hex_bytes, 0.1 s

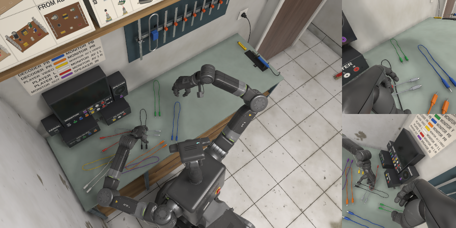R 125 1175 702, 0 100 0, -99 0 16, 18, tips 15 30 124, 21 63 125, 4 63 125, -12 64 122, -28 66 109. L -57 1533 608, 49 87 2, 6 -2 -100, 48, tips 15 -4 124, 15 -89 124, 6 -44 74, -10 -40 66, -22 -39 60. Base. Camera 1604, 6 89 45, 100 -6 0

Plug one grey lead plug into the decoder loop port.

800800800800800800D068008008008008008008008008008008008008008008007FD7EA86D7FC80880580F800800800800800800800800800800800800800800800800800800
